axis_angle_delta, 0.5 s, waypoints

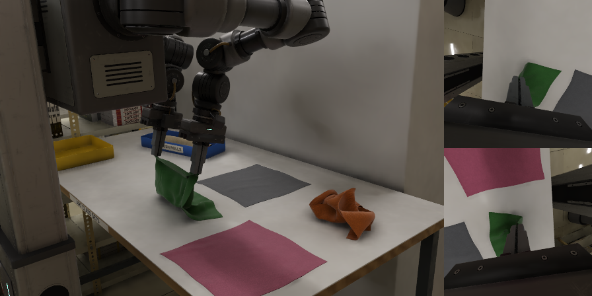R 289 -20 145, -27 1 -96, -96 2 28, 2. L 292 188 144, -28 0 -96, 96 -2 -28, 2. Base. Camera -288 -893 514, 58 76 -29, 79 -61 -4

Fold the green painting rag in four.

right position: 1.7 -0.2 -3.6; rotation: 0.06 0.99 0.10 3.4; gripper: 0.0
left position: 1.6 0.0 -3.5; rotation: 0.10 0.99 0.02 3.7; gripper: 0.0
base: 0.0 0.0 0.0
